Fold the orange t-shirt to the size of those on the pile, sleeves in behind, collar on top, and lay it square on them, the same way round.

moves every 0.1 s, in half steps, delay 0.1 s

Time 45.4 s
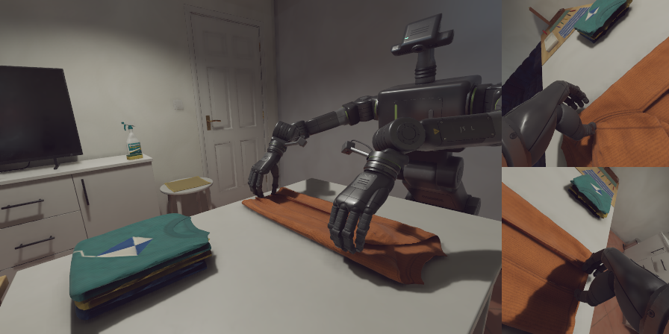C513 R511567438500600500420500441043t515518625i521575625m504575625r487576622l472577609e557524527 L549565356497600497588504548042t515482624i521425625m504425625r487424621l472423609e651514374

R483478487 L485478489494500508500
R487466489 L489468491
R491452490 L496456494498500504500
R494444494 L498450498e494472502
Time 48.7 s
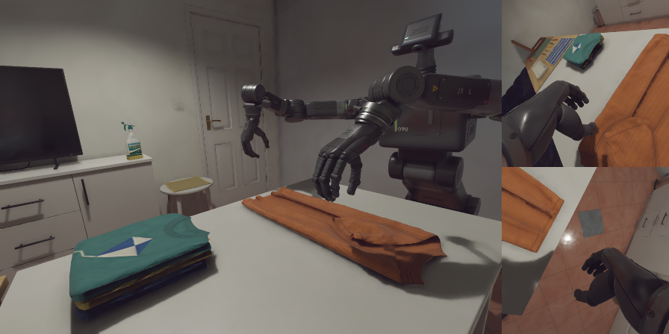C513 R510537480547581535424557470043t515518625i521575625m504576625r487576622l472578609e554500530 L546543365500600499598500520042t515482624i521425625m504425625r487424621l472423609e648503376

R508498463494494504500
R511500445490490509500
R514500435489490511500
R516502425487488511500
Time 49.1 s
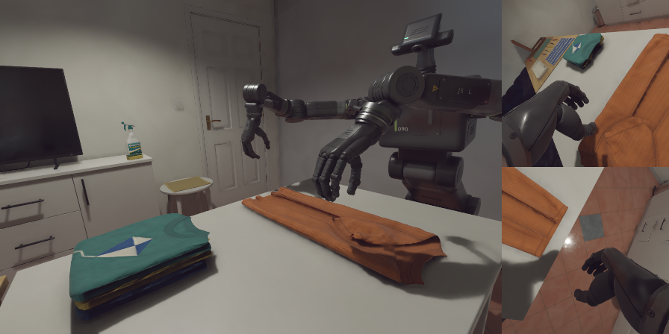C513 R511537472543584533423553464042t515518625i521575625m504576625r487576622l472578609e554500527 L546543365500600499598500520042t515482624i521425625m504425625r487424621l472423609e648504376

R517502415485486513500
R517504407483484513500
R518502401483484515500
R520504397483482515500
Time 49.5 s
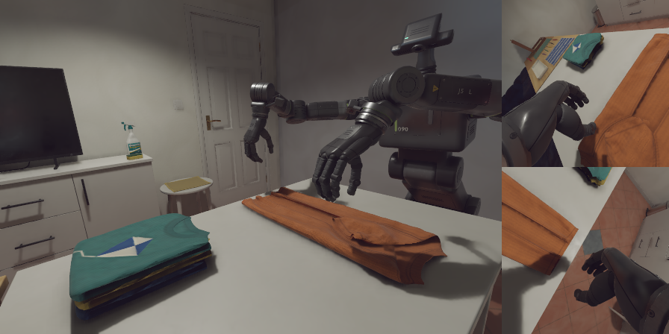C513 R513538458534589529423544453042t515518625i521575625m504576625r487576622l472578609e554501522 L546543364500600499598500520042t515482624i521425625m504425625r487424621l472423609e648503376

R520504393481482517500
R520506393481482517500
R520504393479482517500
R520504395481482515500
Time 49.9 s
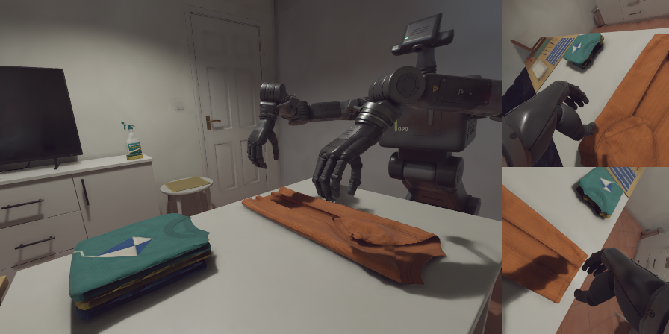C513 R516540434520596520427528438042t515518625i521575625m504576625r487576622l472578609e556503509 L546543364500600499598500520042t515482624i521425625m504425625r487424621l472423609e648503376

R518504399481482515500
R518504405483484515500
R517506413483486513500
R514504423485488513500
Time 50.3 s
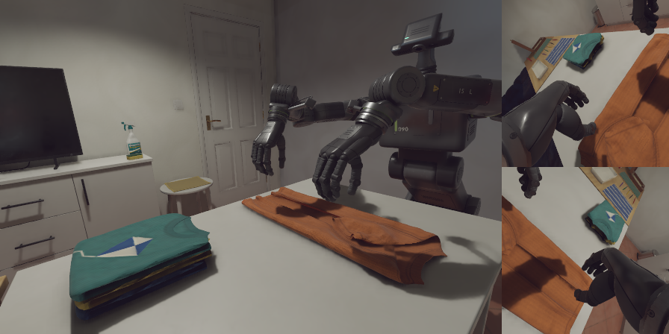C513 R519541414508599510433513427042t515518625i521575625m504576625r487576622l472578609e559504499 L546543364500600499598500520042t515482624i521425625m504425625r487424621l472423609e648503376

R514504431487488511500
R511500443489490511500
R509500453490492507500
R506500474494494504500
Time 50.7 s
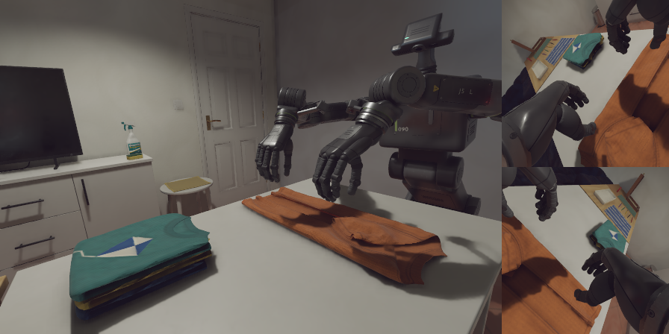C513 R521542400501600502438502422042t515518625i521575625m504576625r487576622l472578609e562505492 L546543364500600500598500520042t515482624i521425625m504425625r487424621l472423609e648503376

hold
hold
hold
R502496502
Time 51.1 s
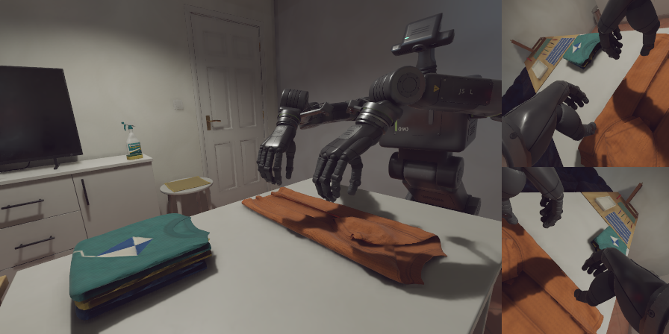C513 R522543398500600500440500420042t515518625i521575625m504576625r487576622l472578609e562506491 L546543364500600500598500520042t515482624i521425625m504425625r487424621l472423609e648503376

hold
B499495501
B498486504
B496475507
B494466509
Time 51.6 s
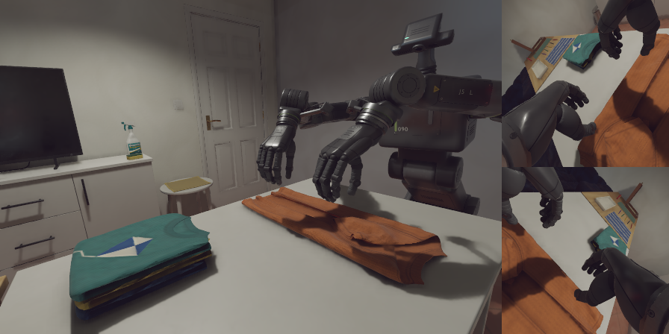C513 R521543399500600501440500420042t515518625i521575625m504576625r487576622l472578609e560506494 L546543365500600500598500521042t515482624i521425625m504425625r487424621l472423609e647503380

B493456511
B492448513
B491441515
B489436516
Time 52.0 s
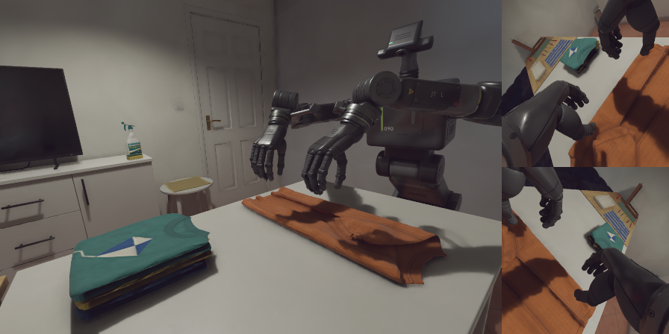C513 R516542409500600500442500418042t515518625i521575625m504576625r487576622l472578609e553506504 L542542377500600500597500523042t515482624i521425625m504425625r487424621l472423609e643503391

B489432518
B489429519
B489428519
B489429518
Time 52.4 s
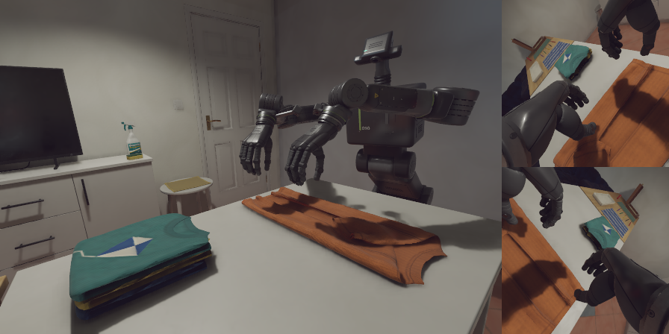C513 R506542428500600500447500415042t515518625i521575625m504576625r487576622l472578609e536506527 L534542397500600500596500529042t515482624i521425625m504425625r487424621l472423609e633503420

B489431518
B490434517
B491438516
B492445514
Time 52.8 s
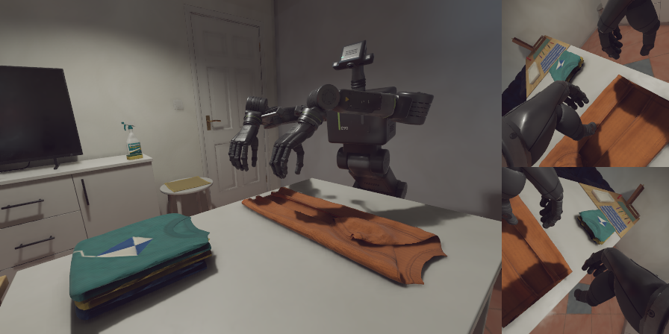C513 R496543444500600500451500413042t515518625i521575625m504576625r487576622l472578609e521506544 L525543415500600499594500534042t515482624i521425625m504425625r487424621l472423609e623503442

B492453512
B493462510
B495471508
B497481505
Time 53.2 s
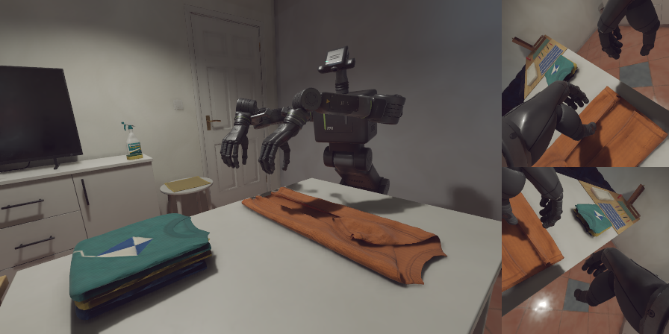C513 R489543455500600500454500411042t515518625i521575625m504576625r487576622l472578609e512506554 L519543426500600499593500537042t515482624i521425625m504425625r487424621l472423609e617504455

hold
B500496503
B502493508
B504486515
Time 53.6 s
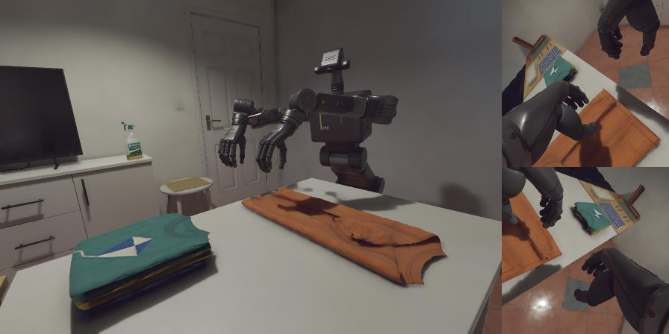C513 R488543456500600500455500411042t515518625i521575625m504576625r487576622l472578609e510506555 L518543427500600500593500538042t515482624i521425625m504425625r487424621l472423609e616504458

B505480522
B506474528
B508467535
B510462540
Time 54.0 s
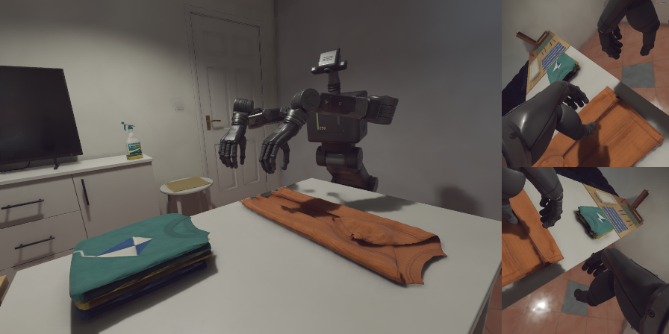C513 R488543451500600500461500408042t515518625i521575625m504576625r487576622l472578609e503506551 L520543425500600500590500544042t515482624i521425625m504425625r487424621l472423609e616503462

B512457546
B514452551
B515448556
B516444561
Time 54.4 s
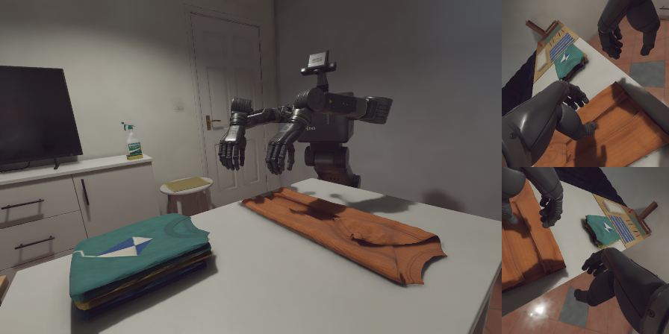C513 R489543442500600500474500403042t515518625i521575625m504576625r487576622l472578609e490506542 L525543420500600500583500555042t515482624i521425625m504425625r487424621l472423609e614504470

B518440566
B519436570
B520434572
B521430575
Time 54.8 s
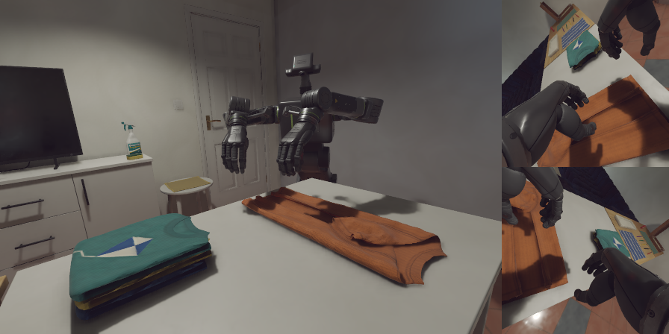C513 R493542431500600500490500401042t515518625i521575625m504576625r487576622l472578609e479506531 L532542415500600500573500568042t515482624i521425625m504425625r487424621l472423609e612503478

B522428577
B522427579
R500498502 B523426581
B524425582
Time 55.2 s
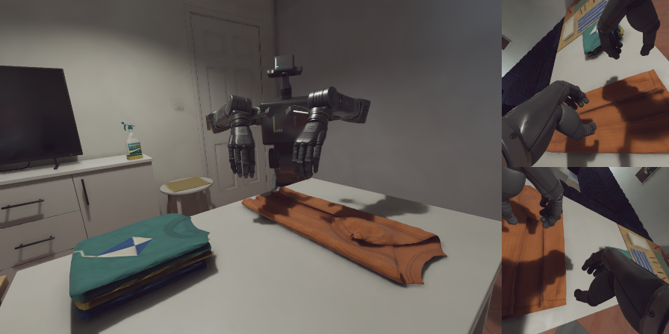C513 R501543416500600500515500401042t515518625i521575625m504576625r487576622l472578609e461506507 L542543410500600500554500584042t515482624i521425625m504425625r487424621l472423609e604504492

B524425582
B523426581
B523426581
B522428579
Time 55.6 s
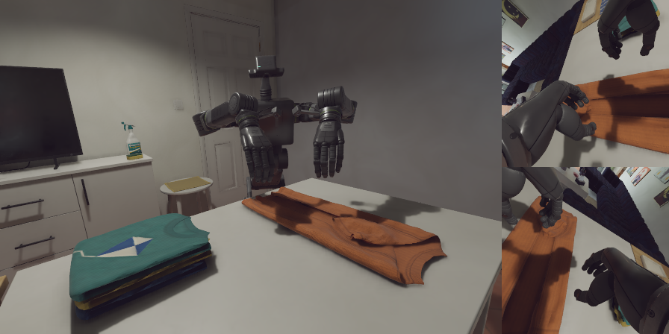C513 R511543405500600500535500406042t515518625i521575625m504576625r487576622l472578609e454506489 L552543408500600500536500593042t515482624i521425625m504425625r487424621l472423609e597504499

B522429577
B520431574
B519434571
B519437569
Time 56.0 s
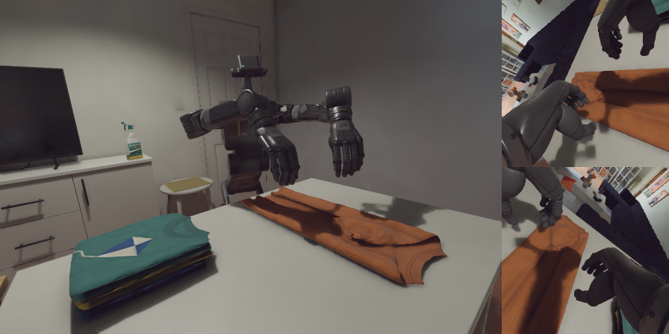C513 R524543395500600500556500417042t515518625i521575625m504576625r487576622l472578609e449506460 L564543407501600500512500599042t515482624i521425625m504425625r487424621l472423609e584504508

B518441564
B516445559
B514449555
B513455549
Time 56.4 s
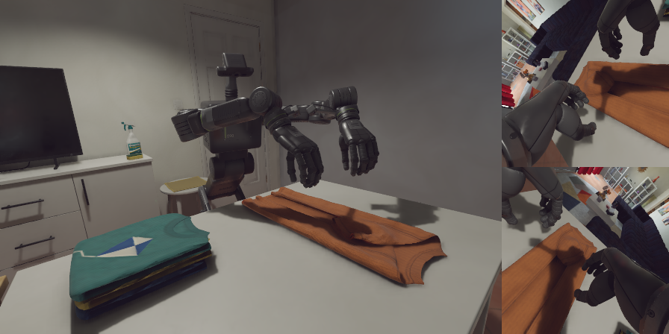C513 R536543389500600500570500429042t515518625i521575625m504576625r487576622l472578609e450506441 L573543409501600500494500600042t515482624i521425625m504425625r487424621l472423609e575504512

B511460544
B510465538
B508470532
B506476526
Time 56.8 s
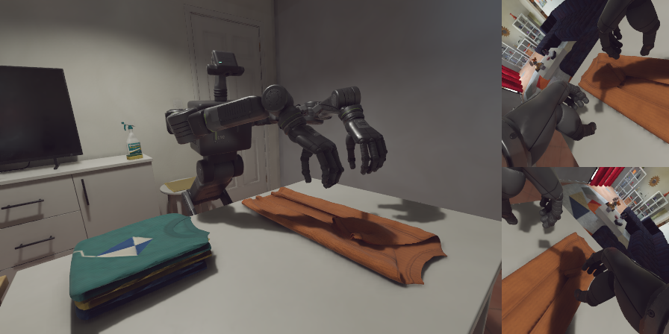C513 R544543388500600500578500437042t515518625i521575625m504576625r487576622l472578609e452506431 L578543411501600500483500599042t515482624i521425625m504425625r487424621l472423609e571503513

B504482520
B502488512
B501494506
hold
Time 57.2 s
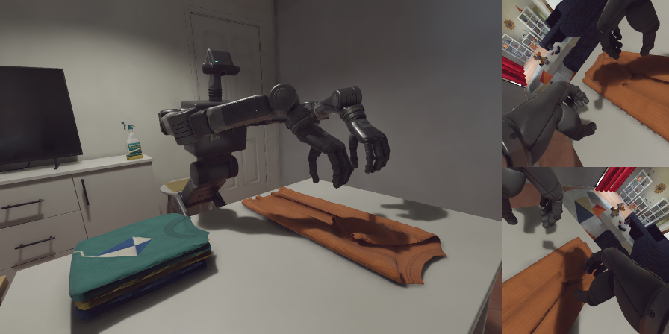C513 R548543387500600500581500442042t515518625i521575625m504576625r487576622l472578609e454506425 L581543413501600500477500597042t515482624i521425625m504425625r487424621l472423609e567503514

hold
hold
hold
hold
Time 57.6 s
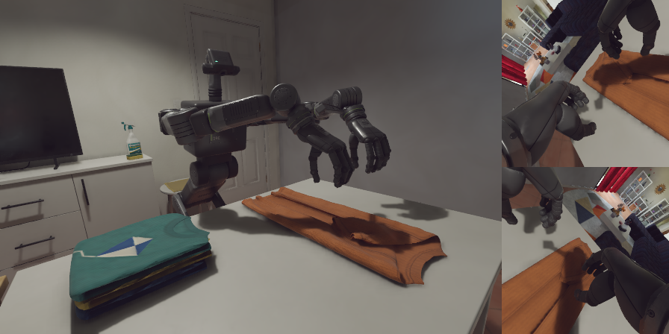C513 R549543387500600500581500442042t515518625i521575625m504576625r487576622l472578609e454506425 L581543413500600500477500597042t515482624i521425625m504425625r487424621l472423609e567503514

hold
hold
hold
B505499500
B514496498
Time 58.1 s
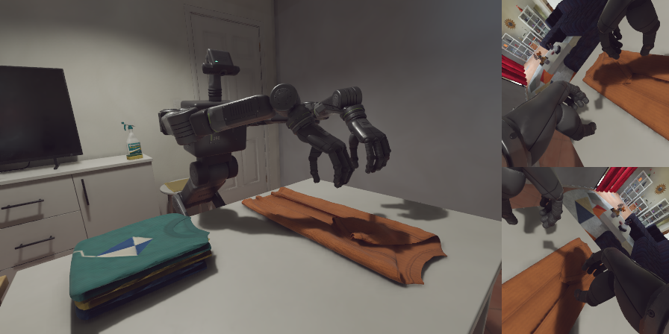C513 R548542387500600500581500442042t515518625i521575625m504576625r487576622l472578609e454506424 L581542413501600500477500597042t515482624i521425625m504425625r487424621l472423609e567504514

B526492497
B537489496
B546487495
B551485494
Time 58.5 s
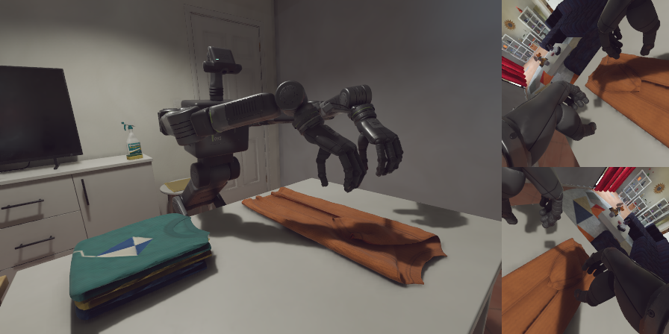C513 R552543373500600500581500441042t515518625i521575625m504576625r487576622l472578609e459506412 L585543398500600500478500598042t515482624i521425625m504425625r487424621l472423609e571504499

B553485494
B552485495
B548487495
B541488496
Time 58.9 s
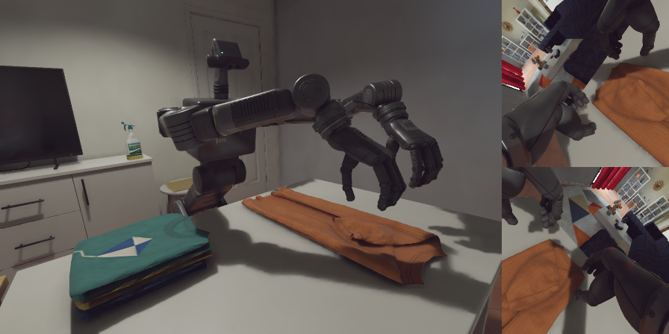C513 R558543350500600500580500440042t515518625i521575625m504576625r487576622l472578609e464506391 L591543375500600500480500598042t515482624i521425625m504425625r487424621l472423609e580503477

B531491496
B519494498
B508498499
hold
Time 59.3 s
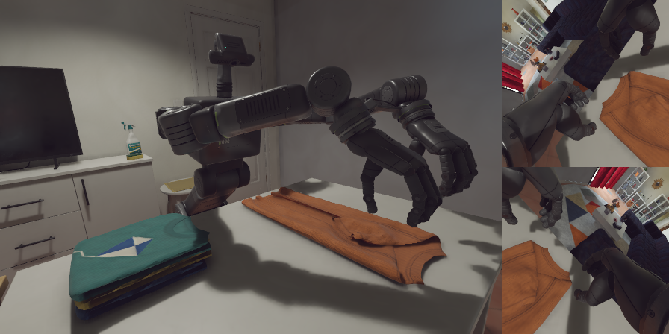C513 R560543340500600501579500439042t515518625i521575625m504576625r487576622l472578609e466506381 L594543365501600500480500598042t515482624i521425625m504425625r487424621l472423609e583503468

hold
hold
hold
hold
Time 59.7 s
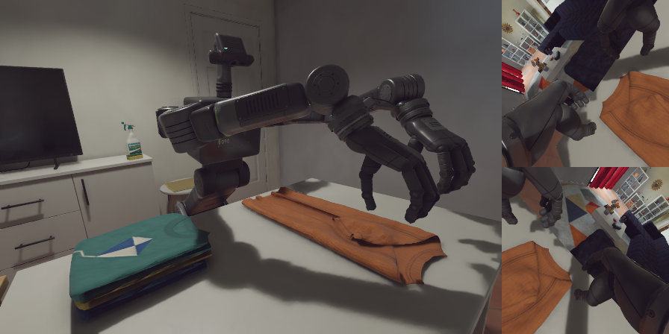C513 R560542342500600500579500439042t515518625i521575625m504576625r487576622l472578609e467506382 L593542366501600500480500598042t515482624i521425625m504425625r487424621l472423609e583503468

hold
hold
hold
hold
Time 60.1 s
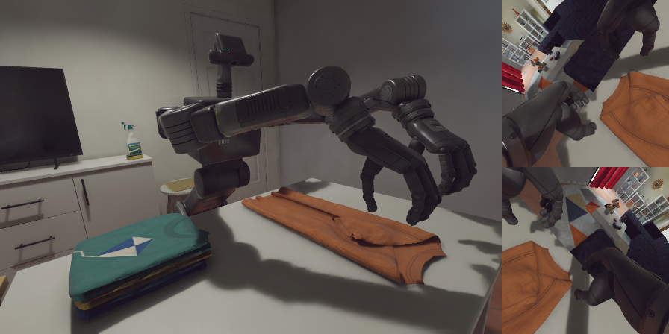C513 R560543341500600500579500439042t515518625i521575625m504576625r487576622l472578609e467506382 L593542366500600500480500598042t515482624i521425625m504425625r487424621l472423609e583503467

hold
R498506502 L498506502500498500500
R498516502500500498500 L496516502498496502500
R496526502502502498500 L496528502498496502500
R496534502502502498500 L496534502498494504500
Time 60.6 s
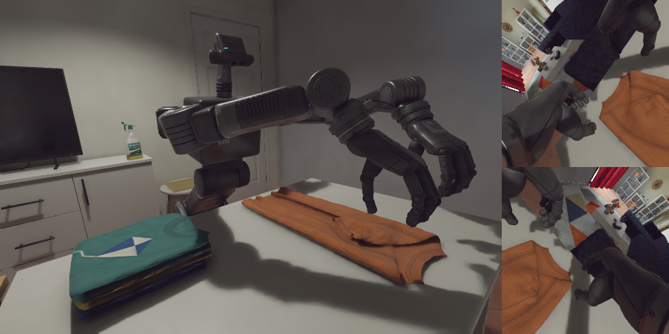C513 R560544341500600500579500439042t515518625i521575625m504576625r487576622l472578609e466506382 L593544366500600500479500598042t515482624i521425625m504425625r487424621l472423609e583504468

R496538504502502496500 L496538502498492504500
R496542504502502496500 L496542504498492504500
R494546502504502496500 L496546504498492504500
R496548502504500496500 L496546502496492504500
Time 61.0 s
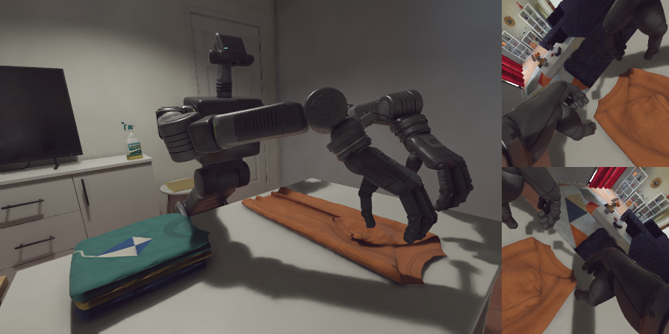C513 R560553341502600502578499438042t515518625i521575625m504576625r487576622l472578609e464512381 L593553366497600499474501597042t515482624i521425625m504425625r487424621l472423609e583510469

R496548502502502496500 L496546502496490504500
R496544504502502496500 L496546502496490504500
R496540504502502496500 L496542504498492504500
R496536502 L496536504498494502500
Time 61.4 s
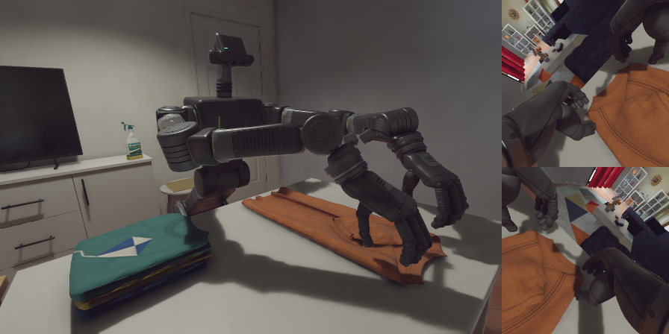C513 R559561342505600504578498437042t515518625i521575625m504576625r487576622l472578609e463516381 L592561366495600496469502595042t515482624i521425625m504425625r487424621l472423609e584514470

R498530502502500498500 L496528502498494502500
R498522502502502498500 L498522502e496508496
R498510502 L498512502
R498504502500500498500 L498502502500498500500
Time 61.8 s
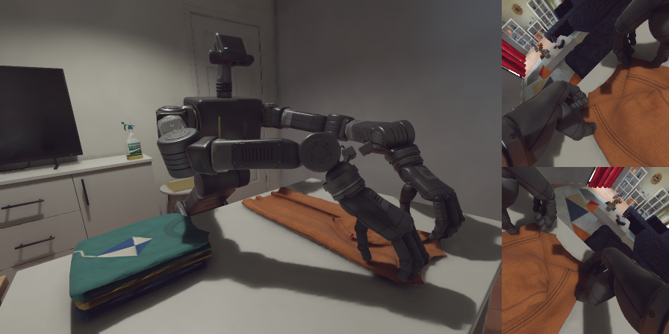C513 R559568342507600505577498437042t515518625i521575625m504576625r487576622l472578609e462520382 L592568366493600495465502594042t515482624i521425625m504425625r487424621l472423609e583517470

hold
hold
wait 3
R496496502
hold
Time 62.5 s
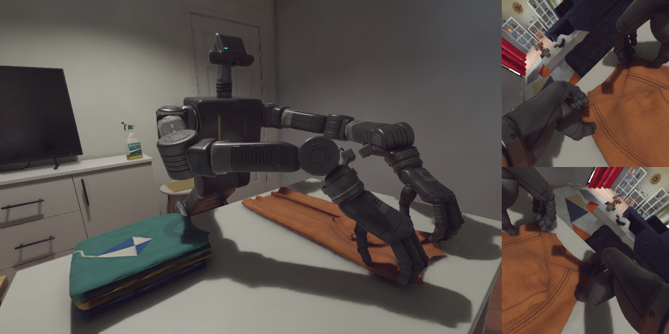C513 R559569342507600505577497437042t515518625i521575625m504576625r487576622l472578609e462520382 L592569366493600495464502593042t515482624i521425625m504425625r487424621l472423609e583517470

hold
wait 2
R498502502 L498500502
R498504502 L498504502
R500506502 L498506502
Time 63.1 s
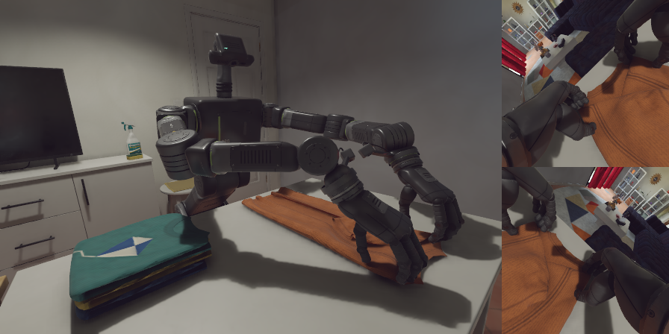C513 R559569342507600505577497437042t515518625i521575625m504576625r487576622l472578609e462521382 L592569366493600495464502593042t515482624i521425625m504425625r487424621l472423609e583518470

R500506502 L498506502
R500506502 L498506502
R498508502 L498506500t500499501
Rt500501499 L498508500
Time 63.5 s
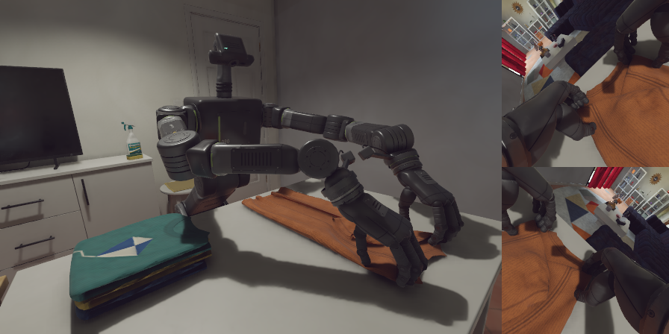C513 R559570342507600505577497437043t515518625i521575625m504576625r487576622l472578609e462521382 L592570366493600495464502593042t515482624i521425625m504425625r487424621l472423609e583518470

hold
R500508502
Lt501499500
Rt500503500i500499500r500495500l500496500
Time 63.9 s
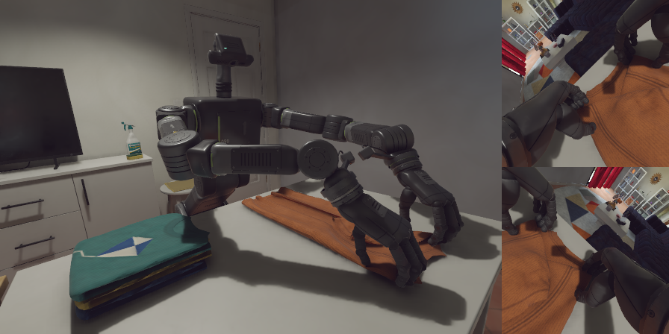C513 R559570342507600505577498437042t515518624i521575625m504576625r487576622l472578609e462521382 L592570366493600495464502593042t514482625i521425625m504425625r487424621l472423609e582518469

Rt501507500i500496500m500499500l500495500 Lt502499500
Rt501510499i500495499m500498500
Rr500498500 L498508502498500500500
Rt500506500i500498500m500498500r500498500l500498500
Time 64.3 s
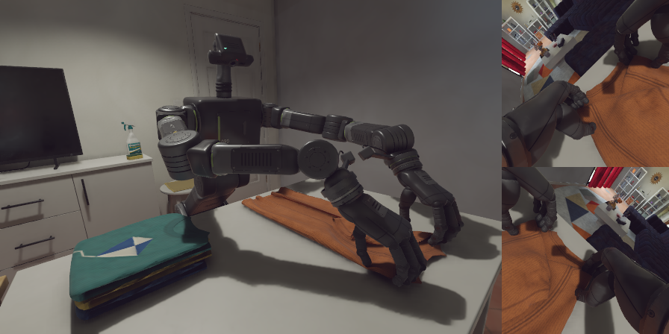C513 R559570342507600505577498437035t515523623i521571625m504574625r487571621l472573609e463521382 L592570366493600496464501593042t514482624i521425625m504425625r487424621l472423609e582518469

Rt500501500r500498500l500498500
Rr500497500l500497500 Lt502499500
Rm500499500
R498506502t500509499i500496499m500496500l500498500 L496508504t501495500i500505500m500505500r500504500l500506500
R494508508t502522494i500489497m500493498 L492506508
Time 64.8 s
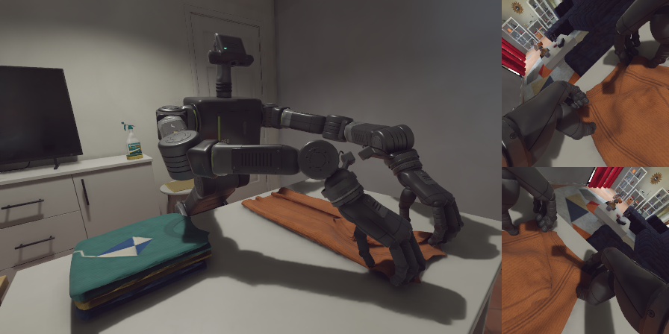C513 R559570342507600505577498437030t515525623i521569625m504572625r487567621l472569609e463521382 L592570366493600495464502593040t514481624i521426625m504426625r487425621l472424609e583518470

R493506510t504535487i500482495m500490497r500499500 L491506511i500505500m500505500r500504500l500506500
R493506510t504531486i499483495m500490497r500497500l500497500 L490506509t501496500i500505500m500505500r500504500l500505500
R494502508t502520490i499486495m500491498r500495500l500496500 L490506509t502496500i500505500m500505500r500504500l500505500
R495504510i499484495m501492499r500495500l500495500 L490506509i500505500m500505500r500504500l500505500
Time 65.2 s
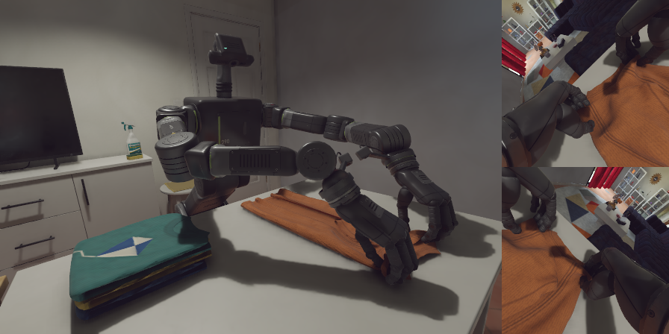C513 R558571344508600505577497437002t517546618i520562623m504563623r487565621l472567609e460522382 L590570367493600495464502593027t513475624i521433625m504433625r487430621l472432609e584519471

R495506510t502518491m501492499r500496500l500496500 L492506508t502497500i500505500m500505500r500504500l500505500
R495506510t502520490i500482494m501492498r500496500l500496500 L492506508t501497501i500505500m500505500r500504500l500505500
R493508510i500481493m500491497l500497500 L492506508i500505500m500505500r500504500l500505500
R492508508t502522489i500480493m500491497r500497500l500497500 L490508509t501497501i500505500m500505500r500504500l500505500
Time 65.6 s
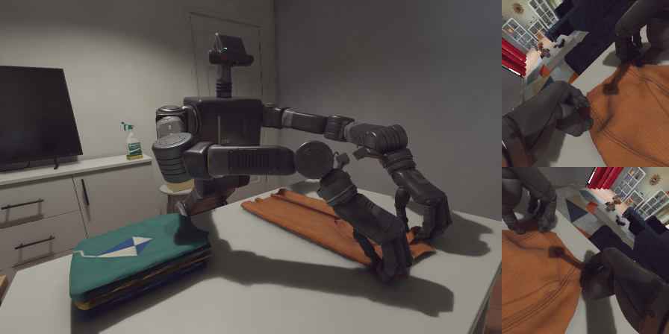C513 R558571345508600504577497437001t517546619i521562624m504561624r487560622l472562609e459522381 L589570368493600495464502593016t513470624i521439625m504439625r487435621l472438609e585519473

R492508508t502522488m500490497r500497500 L492508508t502496500i500505500m500505500r500504500l501505500
R494510508i499479492l501498500 L492508508t502496500i500505500m500506500r500504500l501505500
R494510508t502523487i498478492m500490497r500497500l501498500 L492508506t502496501i500506500m500506500r500505500l500505500
R494510508t502524487 L492508506i500506500m500506500r500505500l500505500
